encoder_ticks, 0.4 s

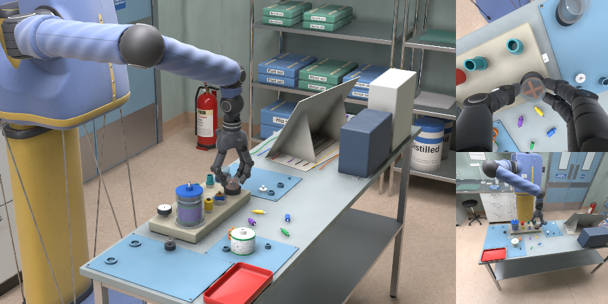R joints 98 16 -115 106 -66 2 115, 674 30 51, 0 0 -100, 44 90 0, 38, tips 0 -30 176, 15 29 178, -15 30 178. Torso joints 803. Base. Camera 1767 -1875 1052, -46 80 -38, 87 50 0
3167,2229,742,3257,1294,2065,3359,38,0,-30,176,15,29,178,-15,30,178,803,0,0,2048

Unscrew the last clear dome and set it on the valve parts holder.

3209,2207,684,3258,1352,2093,2831,23,0,3,162,15,6,169,-15,4,169,804,0,0,2048
